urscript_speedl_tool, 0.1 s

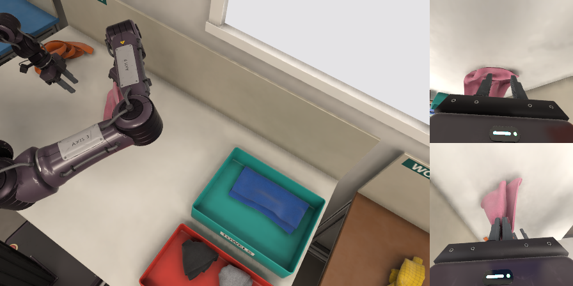R -228 817 761, -27 94 21, -61 0 -79, 4. L -448 929 838, 50 87 2, -4 0 100, 40. Base. Camera 1872, 10 83 55, 99 -12 0

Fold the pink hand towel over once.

speedl(in_tool([0.000, 0.000, 0.000, 0.00, 0.00, 0.00]), a=5) # right
rq_move(242) # right
speedl(in_tool([0.000, 0.000, 0.000, 0.00, 0.00, 0.00]), a=5) # left
rq_move(161) # left
set_base([0.000, 0.000, 0.00])
